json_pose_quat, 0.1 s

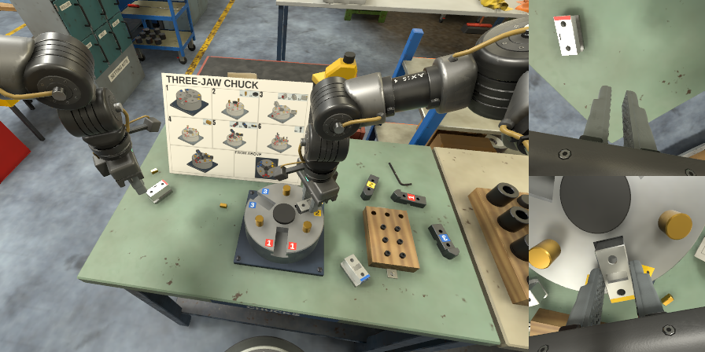R 479 -118 99, 0 0 -100, 93 37 0, 28. L 480 286 171, 0 0 -100, -85 -52 0, 14. Base. Camera 126 0 653, 62 0 -78, -1 -100 0
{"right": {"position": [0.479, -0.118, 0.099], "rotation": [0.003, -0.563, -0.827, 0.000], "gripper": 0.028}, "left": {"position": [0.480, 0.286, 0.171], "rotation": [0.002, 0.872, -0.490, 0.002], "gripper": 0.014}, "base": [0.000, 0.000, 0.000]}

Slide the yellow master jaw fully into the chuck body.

{"right": {"position": [0.477, -0.112, 0.101], "gripper": 0.000}}
